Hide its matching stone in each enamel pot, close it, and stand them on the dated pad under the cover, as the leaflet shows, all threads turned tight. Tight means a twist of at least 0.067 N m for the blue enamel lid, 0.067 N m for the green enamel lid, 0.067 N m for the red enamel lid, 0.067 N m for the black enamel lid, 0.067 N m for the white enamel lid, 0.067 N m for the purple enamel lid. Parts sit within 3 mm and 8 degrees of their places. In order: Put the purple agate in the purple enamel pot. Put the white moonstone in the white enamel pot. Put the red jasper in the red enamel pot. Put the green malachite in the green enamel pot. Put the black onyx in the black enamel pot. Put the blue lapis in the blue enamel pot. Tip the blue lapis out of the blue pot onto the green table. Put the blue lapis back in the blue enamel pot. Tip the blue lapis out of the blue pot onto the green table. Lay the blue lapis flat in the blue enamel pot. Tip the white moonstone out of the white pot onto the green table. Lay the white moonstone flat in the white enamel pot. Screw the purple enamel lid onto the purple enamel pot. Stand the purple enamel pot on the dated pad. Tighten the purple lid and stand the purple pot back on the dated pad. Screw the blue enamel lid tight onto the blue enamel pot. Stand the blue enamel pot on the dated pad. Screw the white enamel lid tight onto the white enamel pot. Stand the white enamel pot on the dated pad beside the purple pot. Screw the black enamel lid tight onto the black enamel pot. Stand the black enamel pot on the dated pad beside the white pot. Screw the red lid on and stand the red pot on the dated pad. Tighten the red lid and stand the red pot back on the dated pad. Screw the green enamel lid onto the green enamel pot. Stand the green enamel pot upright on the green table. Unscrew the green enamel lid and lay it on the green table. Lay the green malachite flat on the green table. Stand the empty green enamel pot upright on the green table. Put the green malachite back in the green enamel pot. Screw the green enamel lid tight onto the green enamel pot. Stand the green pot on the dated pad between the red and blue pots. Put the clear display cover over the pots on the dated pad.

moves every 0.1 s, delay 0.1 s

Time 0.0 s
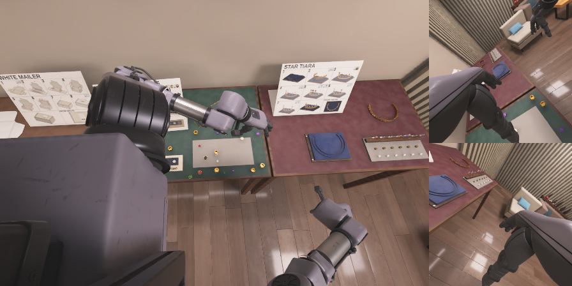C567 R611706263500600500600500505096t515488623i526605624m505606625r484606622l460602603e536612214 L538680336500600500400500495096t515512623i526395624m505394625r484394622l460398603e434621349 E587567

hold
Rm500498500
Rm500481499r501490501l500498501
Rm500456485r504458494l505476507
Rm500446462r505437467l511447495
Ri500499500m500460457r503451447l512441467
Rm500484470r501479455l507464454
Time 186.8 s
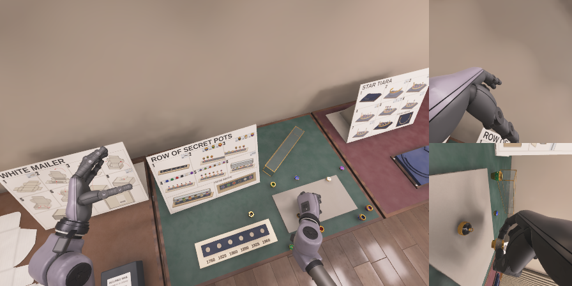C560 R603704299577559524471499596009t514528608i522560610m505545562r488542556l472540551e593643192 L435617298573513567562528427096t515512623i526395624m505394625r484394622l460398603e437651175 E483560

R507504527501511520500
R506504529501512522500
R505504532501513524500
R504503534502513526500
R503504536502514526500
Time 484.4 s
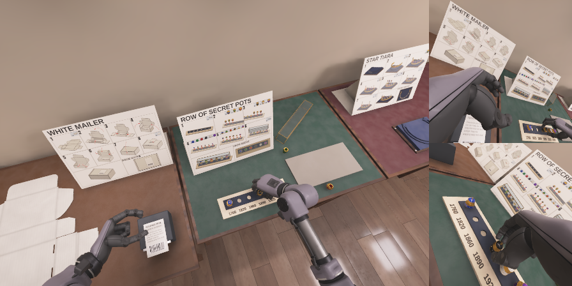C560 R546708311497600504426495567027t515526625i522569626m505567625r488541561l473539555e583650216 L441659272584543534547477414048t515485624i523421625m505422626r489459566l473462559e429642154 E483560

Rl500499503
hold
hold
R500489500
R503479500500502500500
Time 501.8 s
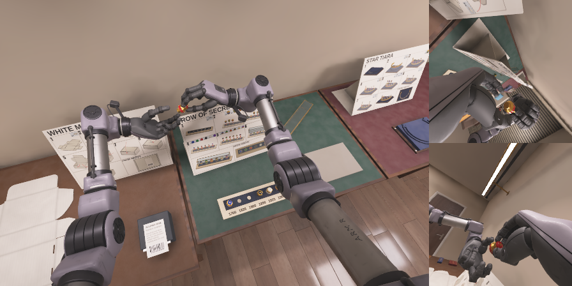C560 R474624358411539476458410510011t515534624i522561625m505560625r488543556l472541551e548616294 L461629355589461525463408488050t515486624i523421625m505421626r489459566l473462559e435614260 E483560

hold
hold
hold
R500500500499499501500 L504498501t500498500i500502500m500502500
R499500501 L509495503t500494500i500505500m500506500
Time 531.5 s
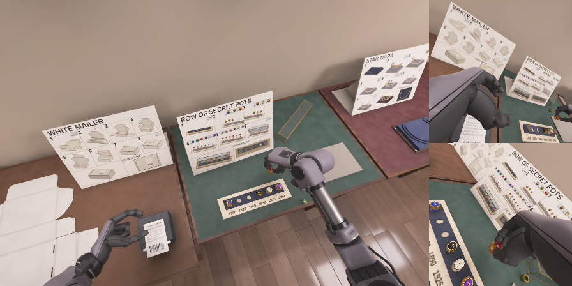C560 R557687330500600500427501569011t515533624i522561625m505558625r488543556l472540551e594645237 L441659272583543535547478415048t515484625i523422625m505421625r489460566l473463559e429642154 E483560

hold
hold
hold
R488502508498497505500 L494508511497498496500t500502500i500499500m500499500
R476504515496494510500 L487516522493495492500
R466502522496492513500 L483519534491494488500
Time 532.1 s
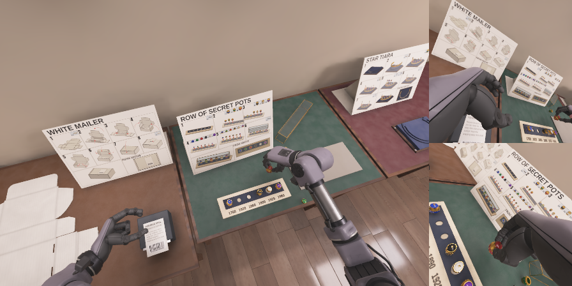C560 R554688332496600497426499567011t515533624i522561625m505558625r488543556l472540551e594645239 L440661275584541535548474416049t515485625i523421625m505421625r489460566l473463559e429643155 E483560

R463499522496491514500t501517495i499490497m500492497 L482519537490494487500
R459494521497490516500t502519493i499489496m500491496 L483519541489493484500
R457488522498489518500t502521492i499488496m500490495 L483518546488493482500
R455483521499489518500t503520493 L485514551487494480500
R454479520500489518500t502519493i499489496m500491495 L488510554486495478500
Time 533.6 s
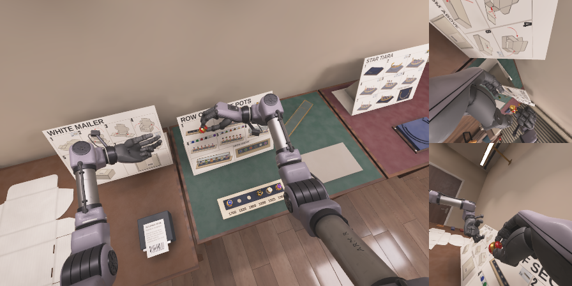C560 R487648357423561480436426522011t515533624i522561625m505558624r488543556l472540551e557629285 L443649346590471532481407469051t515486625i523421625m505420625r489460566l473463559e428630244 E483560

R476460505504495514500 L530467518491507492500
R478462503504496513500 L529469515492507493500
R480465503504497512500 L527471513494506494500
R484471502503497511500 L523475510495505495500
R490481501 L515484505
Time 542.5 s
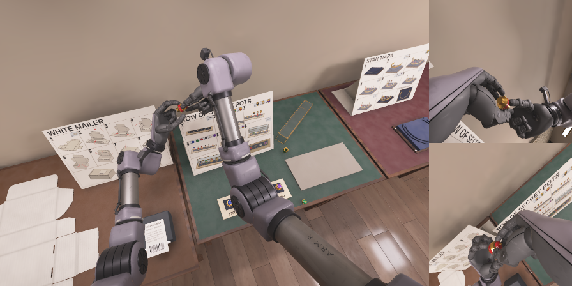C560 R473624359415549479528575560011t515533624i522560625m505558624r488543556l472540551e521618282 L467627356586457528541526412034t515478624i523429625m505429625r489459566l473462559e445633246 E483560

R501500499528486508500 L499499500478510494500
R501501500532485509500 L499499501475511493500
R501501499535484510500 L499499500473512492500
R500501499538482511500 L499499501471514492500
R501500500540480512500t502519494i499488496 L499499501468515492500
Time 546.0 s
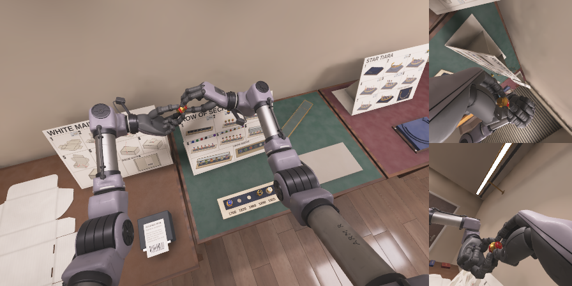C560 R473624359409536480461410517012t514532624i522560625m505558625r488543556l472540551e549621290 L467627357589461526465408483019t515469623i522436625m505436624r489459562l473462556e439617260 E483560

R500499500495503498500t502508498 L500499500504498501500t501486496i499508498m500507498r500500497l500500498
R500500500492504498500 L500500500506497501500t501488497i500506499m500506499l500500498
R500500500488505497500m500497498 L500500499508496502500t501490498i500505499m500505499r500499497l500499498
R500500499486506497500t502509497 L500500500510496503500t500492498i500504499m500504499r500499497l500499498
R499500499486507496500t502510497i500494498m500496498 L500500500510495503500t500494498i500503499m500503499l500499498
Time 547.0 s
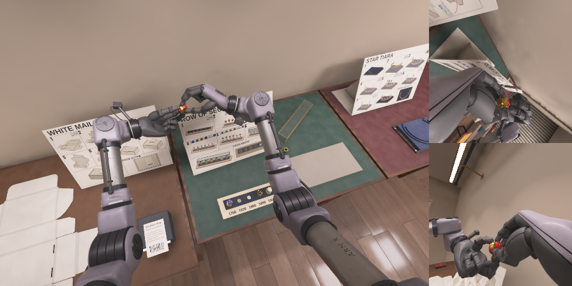C560 R473624359409539482458424550011t514533624i522560625m505558624r488543556l472540551e550632280 L467626357588461526474413459021t515471624i522435625m505435625r488458558l472461552e443625253 E483560

Rt503518494 Lt501487497i499507499m500506498r500500499
Lt501486496m500507498r500499498l500499499
Rt503513496i499492497m500494498
Rt502512496m500495498 Lt501485496i499508498m500508497
Rt502512497i500493497 Lt502478492i499512496m500512495l500500499
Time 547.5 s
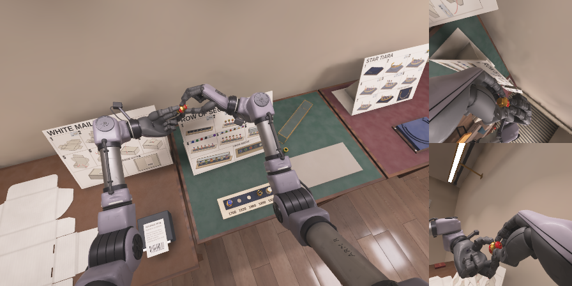C560 R473624358409539483458424550011t515533624i522560625m505558624r488543556l472540551e550633280 L467626357588461526474413459019t515470624i522435625m505435625r488457556l472460552e443625253 E483560

L500500500501499500500
R500500500497501499500 L500500500503498501500t502478492
R500500500495502499500 L500500500505497502500
R500500500493504498500 L500500500507497502500
R500499500492504498500 L500500500508497502500t501479493i499511497m500511496r500500499
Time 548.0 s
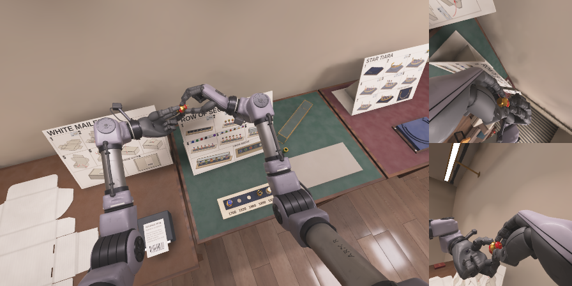C560 R473624359409539483458427554012t514532624i522560625m505558625r488543556l472540551e550633279 L467626357588461527477414454018t515469624i522436625m505436625r488457556l472460551e443627252 E483560

R500499499493503498500 L500500500507497501500
R500500500495502499500 L500500500505497501500t501480493
Lt502481494i499510497m500510496
R500500500499501500500 Lt502482494i499509497
Lt502483495
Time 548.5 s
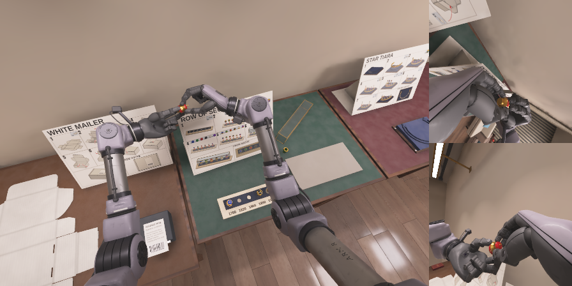C560 R473624359410539483459433562012t514532624i522560625m505558625r488543556l472540551e549635276 L467626357588461527480418446019t515470624i522436625m505436625r488457555l472460551e445629250 E483560

Lt502484495i499508498m500509497
Rt503511496i500494498m500495498
Lm500508497
hold
Rt503513496i500492498m500494498 Lt502485496
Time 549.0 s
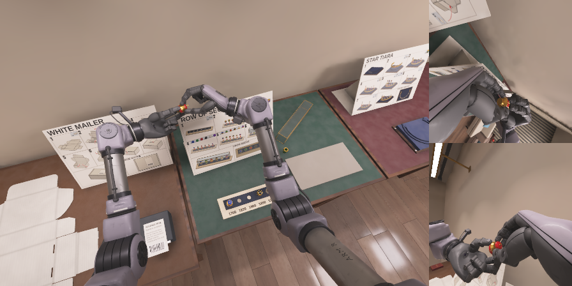C560 R473624359410539483459433562012t515532624i522560625m505558625r488543556l472540551e549635276 L467626357588461527480418446019t515470624i522436625m505436625r488457555l472460551e445629250 E483560

Rt503516495i499491497m500493497 Lt501489497i500506498m500506498
Lt500496499i500502499m500502499
Lt500500499i500499500m500499500
Rt502515495 Lt500500499
Lt500501500i500499500m500499500
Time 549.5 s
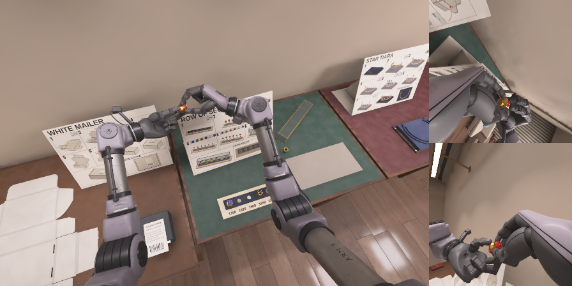C560 R473624358410539483459433562011t515533624i522560625m505558625r488543556l472540551e549635276 L467626357588461527480418446022t515472624i522435625m505435625r488457555l472460551e445629250 E483560

Li500499500m500499500
Lt500502500i500497500m500497500
Lt500503500i500496500m500496500
Lm500497500
Rt502514496m500494497 Li500498500m500499500r500502504l500501504
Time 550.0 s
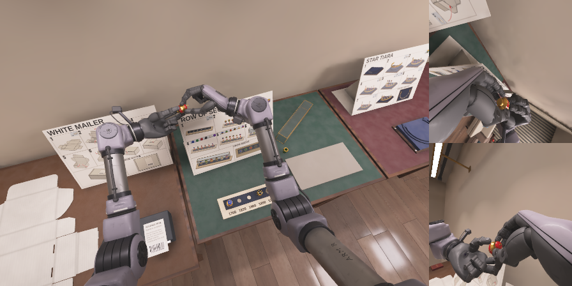C560 R473624358410539483459433562011t515533624i522560625m505558625r488543556l472540551e549635276 L467626357588461527480418446028t515475624i522432625m505431625r488457555l472460551e445629250 E483560

Lr500501505l501502505
Lr500500506l501502506
Lr500501506l500501504
Ll500500503
Lr500501503
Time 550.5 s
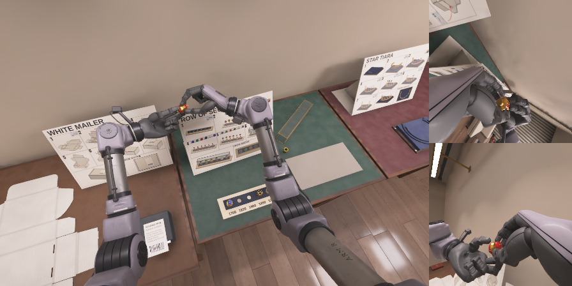C560 R473624358410539483459433562011t515532624i522560625m505558624r488543556l472540551e549635276 L467626357588461527480418446030t515476624i523430625m505430625r489459563l473462558e445629250 E483560

Rt501514496i500492498m500495498
R500500500502499500500 L500500500499501500500t500502500i500498500m500498500r500500501
R500500500508496502500 L500500500494503498500
R500500501516492504500t502513496 L500500500487506496500
R500500501523489506500t502512497i500493498m500495498 L500499501481509495500
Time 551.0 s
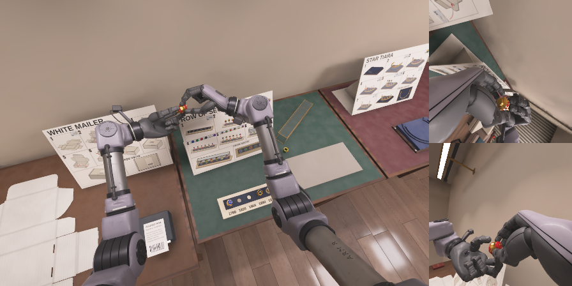C560 R473624358410539483458428556011t514533624i522560625m505558625r488543556l472540551e549635277 L467626357588461527477416451034t515477624i523429625m505429625r489460566l473462559e444628251 E483560

R500500501527487507500t502513496i500492497 L500499501478511494500
R500500501526487507500t502514496 L499500501479511495500
R501499501521489506500t502515495m500494497 L499500501483509496500
R501499500512494504500 L500500500490505498500
L501500499496502499500
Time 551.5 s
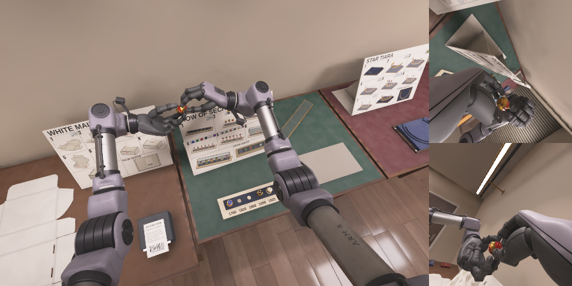C560 R473624359409536480461409513011t515533624i522560625m505558625r488543556l472540551e549621290 L467626357589461525463408486034t515478624i523428625m505428625r489460566l473462559e439616260 E483560

Rt502512497i500493498m500495498
Rt501510497i500494498m500496498 L500500500
hold
Rt501510497m500497498
hold
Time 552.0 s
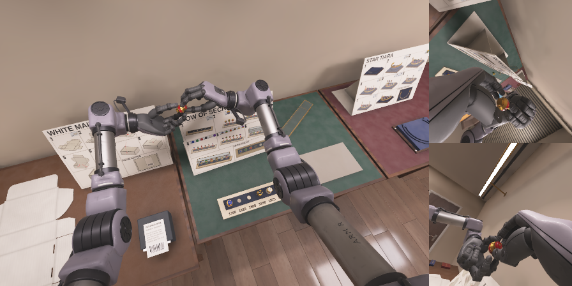C560 R473624359409536480462408512012t515532624i522560625m505558624r488543556l472540551e549620292 L467626357589461525463408487034t515478624i523428625m505428625r489460566l473462559e438614261 E483560

hold
Rt501512497i500493498m500496499
Rt501512496 Lt500499500i500502500m500502500
R500500501500499500500m500495498 Lt500496500i500505500m500505500
R500500501500499499500 Lm500505500
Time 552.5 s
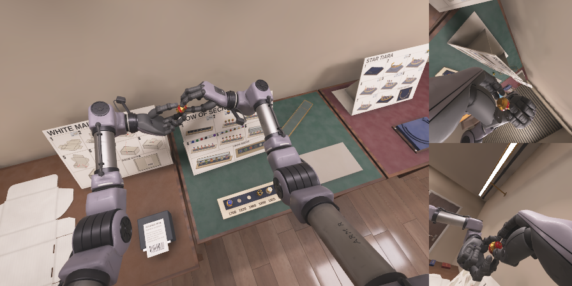C560 R473624358409536480462408512012t514533624i522560625m505559625r488543556l472540551e549619292 L467626357589461525463408487032t515477624i523430625m505430625r489460566l473462559e438614261 E483560

R500500501499500499500t502511497 L500500500501499501500t500496500i500505500m500505500
L500500499502499501500t500497500
R500501500498500499500 L501501499t501499500i500501500
R500500500 L500500500502499500500t501494499i500503499m500503499r500500499l500500499
R500499500498501500500 Lt501493498i500504499m500504498r500500497l500500497
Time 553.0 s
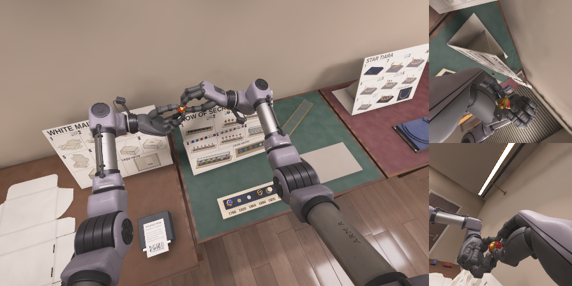C560 R473624359409537479460409514012t515533624i522560625m505558625r488543556l472540551e548619292 L467627357589462525464408485023t515473624i522434625m505435626r489460566l473462559e439616260 E483560

Lt501491498i500506499m500506498
R500500500499501500500 L500499500501500500500t501490497i499507498r500500497l500500498
R500500501498501499500 L500499501502499501500t501489497m500505498r500500497l500500498
R500500500496502499500 L500499500504498501500t500491498m500504499l500500498
R500501499493503498500 L500500499505497501500t500492499r500500497l500500498
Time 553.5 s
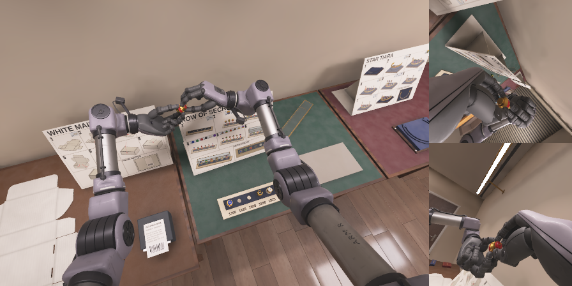C560 R473624359409537480460410517012t515533624i522560625m505558625r488543556l472540551e549620291 L467626357589462525465408482020t515471624i522435625m505437625r489460561l473462555e439617260 E483560

R500501500490505497500 L500500499507497502500t500493499i500506499m500503499l500499498
R500500500487506496500 L500499500509496503500t500494499i500505499r500499497l500499498
R500500500486507496500 L500499500510495503500t500495498i500504499m500502499
R500501500487507497500t502512496i500492497 L500499500510495502500t500497499i500503499m500501499r500499499l500499499
R500501500489506497500t501511497 L500500500508496502500t500498499r500499501l500500501
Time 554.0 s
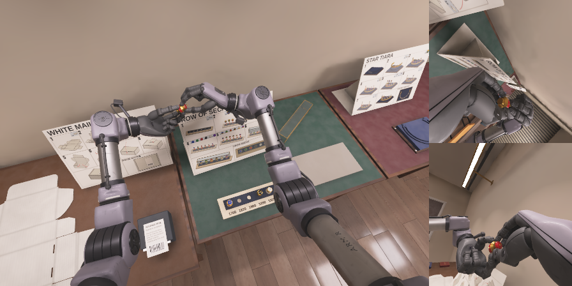C560 R473624359410538480457418538012t515533624i522560625m505559625r488543556l472540551e550628285 L467626357589462526471410467020t515471624i522435625m505437625r488459557l473461552e441622256 E483560

R500500500491505498500t502513496m500494498 L500499500507497501500t500498500i500504499m500501500r500500502
R500500500495503499500t502515495i499491497m500493497 L500499500504498501500t500495499i500506499m500503500
Rt503517494i499490496m500492496 L500500500t500493498i499507498m500504499r500500499l500499499
Lr500499498
R500500500t502516495m500493497 Lt500495499i500505499m500503499
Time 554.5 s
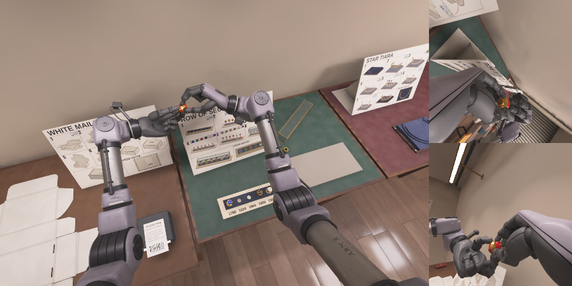C560 R473624359409538482458424549011t515533624i522560625m505558625r488543556l472540551e550632281 L467626357589462526474413459020t515471624i522435625m505437625r488458558l472461553e443626253 E483560

Rt502512497i500492498m500495498 Lt501492499i500506499
Rt502513496 Lt502485496i499509498m500506498r500500501
R500500500499500499500t502513496 Lt502478493i499513496m500510496r500500501
R500500500497501499500t502512496 L500500500503499500500t502480493i499512496m500509496r500500499l500500499
R499500500495502499500t501511497i500493497m500496498 L500500500506497501500t502481494i499513496m500509496
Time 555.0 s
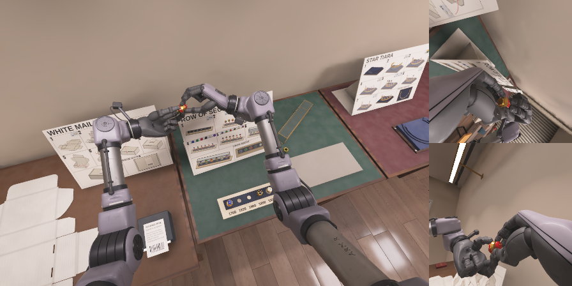C560 R473624359410539482457424550011t515533624i522560625m505558625r488543556l472540551e550632281 L467626357588461526474413459018t515470624i522435625m505438625r488458558l472460552e443626253 E483560

R500500499493504498500t501510497 L500500499508496502500t502483495i499512497m500509497
R500500499492504498500i500493498 L500500499508496502500
R500500500493503498500t502511497 L500500500506497502500t502484495i499511497m500508497
R500500501495502499500t503512497m500495498 L500500500504498501500t501486496i499509497m500507497
R500500501498502499500 L500499501503499501500t501488497i499508498m500505498
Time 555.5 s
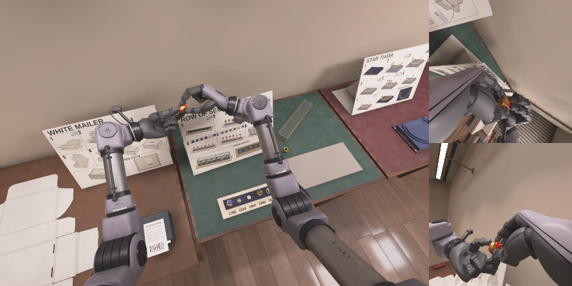C560 R473624359410539482458432560012t514533624i522560625m505559625r488543556l472540551e549634278 L467626356588461527480417447018t515470624i522436626m505438625r488458556l472460551e444629250 E483560

R500500500 Lt500489497
Lt500490497m500504498
Rt502510497 Lm500504499
Rt503511497 Lt500491498i499507498
Rt503512496i500492497
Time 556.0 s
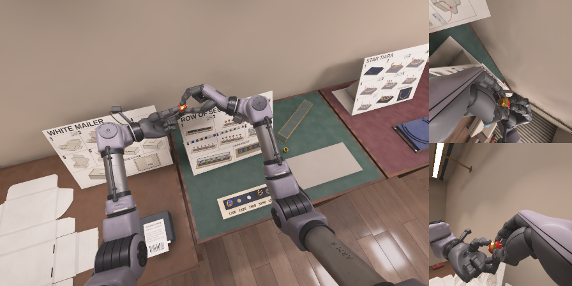C560 R473624359410540483459433561012t514533624i522560625m505558625r488543556l472540551e549635277 L467626357588461526480418446019t515470624i522435626m505438625r488458556l472460551e445629250 E483560

Rt503513496 Lt499492498
Lm500503499
Rt503514495m500494497 Lt499494499i500505499m500502499
Rt503515495i500491497 Lt500498500i500502500m500501500
Lt501500500i500499500m500499500
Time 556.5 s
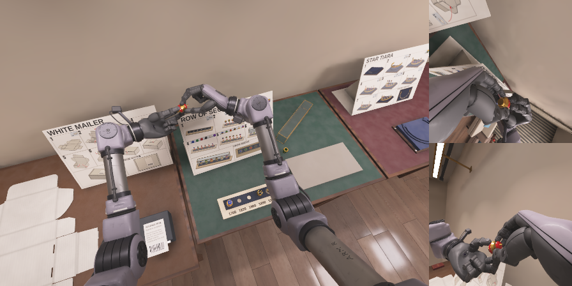C560 R473624359410540483459433561011t514533624i522560625m505558625r488543556l472540551e549635277 L467626357588461526480418446020t515471624i522435626m505438625r488458556l472460551e445629250 E483560

Rt503516495i499490497m500493497 Lt500501500
Rt503517494 Li500499500m500499500
Lt500501500m500499500
Rt502511497i500493498m500496498 Lt500503500i500497500m500497500
Rt502510497 Lt500505500i501495499m500493499r500501503l500501502
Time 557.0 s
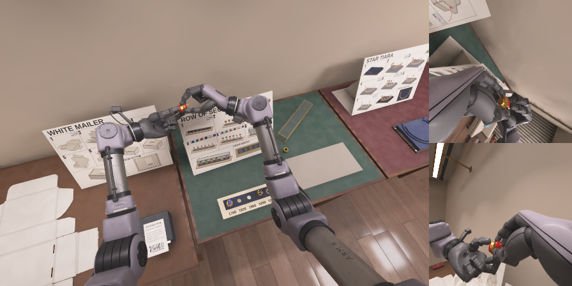C560 R473624359410540483459433562011t515533624i522561625m505558625r488543556l472540551e549635277 L467626357588461526480418446024t515473625i522433626m505435626r488458556l472460551e445629250 E483560

Lt500503500i500496499r500501505l500501504
Li500499500m500497500r500501505l500501505
Li500501500r500501505l500501505
Lm500501500r500501505l500501504
hold
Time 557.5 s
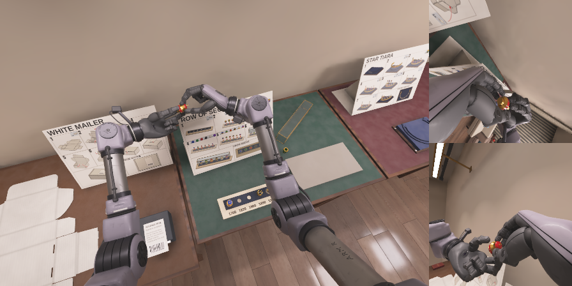C560 R473624359410540483459433562012t515533624i522561625m505558624r488543556l472540551e549635277 L467626357588461526480418446032t515476625i523430626m505429625r489459563l473462557e445629250 E483560

hold
R500500500507496502500 L500500500493503498500t500503500i500497500m500497500
R500501500516492504500 L500500500486506496500t500507500i501493500m500494500
R500500501524488506500t501512496i500492497 L500499501481509494500m500494500
R500500501528486508500t501514496i500491497m500495498 L500500501478511494500m500496500
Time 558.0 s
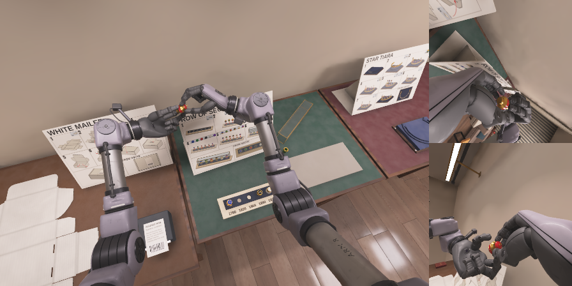C560 R473624359410539482457423548012t515533624i522561625m505558624r488543556l472540551e550633280 L467626357588461526474413458040t515481625i523425626m505426625r489460566l473462559e444627252 E483560

R500499501526487508500t501516495i499490497m500494498 L499500501479511495500
R501499501521490506500t502518494i499489496m500493497 L499499501482509496500
R501499500512494503500 L500500500489505498500
R501500500505497501500t502513496i500491497m500494498 L501500499496502499500
R500500499t502511497i500493498m500496498
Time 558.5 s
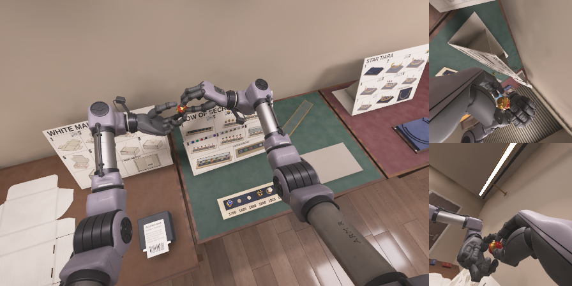C560 R473624359409536480461409511011t514533624i522560625m505558625r488543556l472540551e548619292 L467626357589462525463408488045t515483625i523423625m505423625r489460566l473462559e438615261 E483560

Rt502510497 L500500500
hold
Ri500494498m500497499
hold
hold
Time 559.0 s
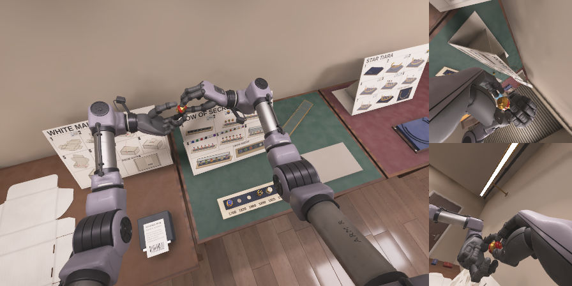C560 R473624359409537479461409511012t515532624i522560625m505558625r488543556l472540551e548618293 L467626357589461525463408488045t515483625i523423625m505423625r489460566l473462559e438614261 E483560

R500500500490505497500 L500500500507497502500t500495500i500504500m500503500
R500500500482509495500 L500501500513493504500t500492500i499507500m500507500
R501501497481510496500i500493497m500496498 L501502499514493504500i499510500m500510500
R501500499486508497500t502513496i500492497m500495498 L501501500511495503500t500495500i499506500m500505500
R500499501492505498500t502514496i500491497 L500499502507497501500t500496500i500505500m500505500
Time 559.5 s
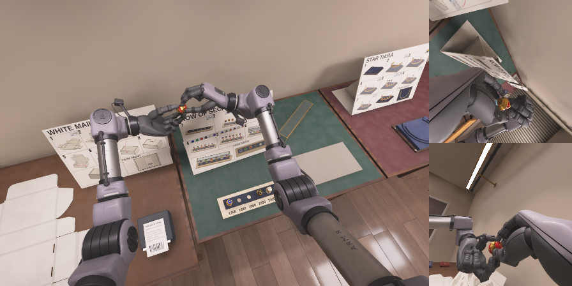C560 R473624359409538481458417536012t515532624i522560625m505558625r488543556l472540551e550628284 L467627357589462525470410470028t515475625i522433626m505432625r489460566l473462559e441622256 E483560

Rt502516495m500494497 L500500500503498500500t500499500i500501500m500501500
R500500500498501500500i499491497 L500500499502499500500t500493498i500505499m500504499
R500500500 Lt500499500i500501500m500501500
R500500500499501500500t501511497i500492498m500496499 L500499501501499501500t500497499i500502499m500501499
R500500500498501500500 L500499500502499501500t500491498i500505499m500503499r500500498l500500498
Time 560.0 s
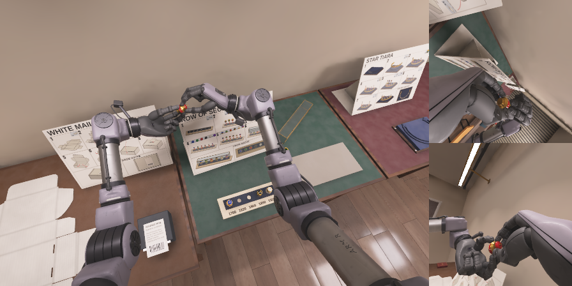C560 R473624359409538482458418540011t515533624i522560625m505558625r488543556l472540551e550630283 L467626357589461526471411466023t515472624i522435626m505434625r489460566l473462559e442623255 E483560

R500500500497501499500m500496498 L500500499502499500500t501485496i499508498m500506498r500500497
R500500500497501499500t502511497i500493498 L500500500502499500500m500506498r500500497l500500497
R500500500496502499500t502510497i500494498m500497498 L499500500502499501500t501488497i499509498m500507498r500500497
R500500500496503499500t502509498 L500500500503499501500t501490497i499508498m500506498r500500497l500500498
R500500500496503499500 L500500500503498501500t501492498i500506498m500504499l500500498
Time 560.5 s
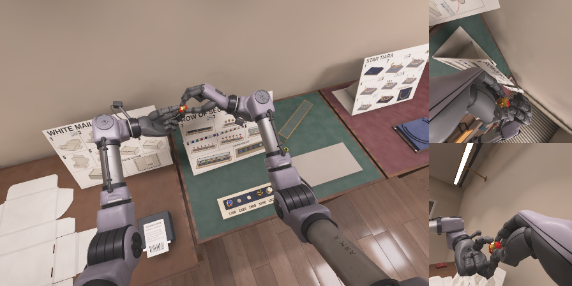C560 R473624359409538482458422546012t514532624i522560625m505558625r488543556l472540551e550631281 L467626357589462526473412462020t515470624i522435626m505436625r489460561l473462556e442624254 E483560

R500500500496502499500 Lt500494498i500505498m500503499r500499497l500500498
Rt502510497 L500499500501499500500t499496499i500503499m500501500l500499498
hold
Lt499494499i500505499m500502499r500499499
Rt503510497 Lt499495499l500499499
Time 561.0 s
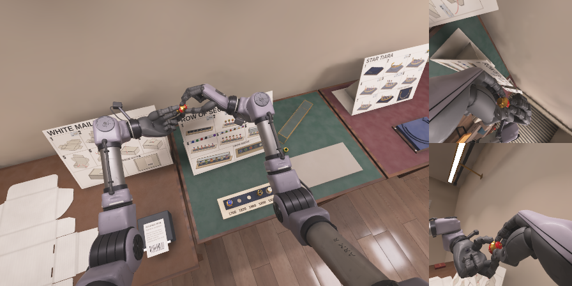C560 R473624359409538483458424550012t514532624i522560625m505559625r488543556l472540551e550632280 L467626357588461527474412459021t516471624i522435625m505435625r488459558l473461553e443626253 E483560

Rt503512496i500493497m500495498 Lt500494499l500499500
Rt503514496i500492497m500494498 Lt500487497i499508498m500506498r500500501
Rt503515495i500491497m500494497 Lt501479493i499512496m500510496
Rt504517495i499490497m500493497 Lt502475490i499515495m500512495r500500499l500500499
L500500500501500500500t502476491r500499498
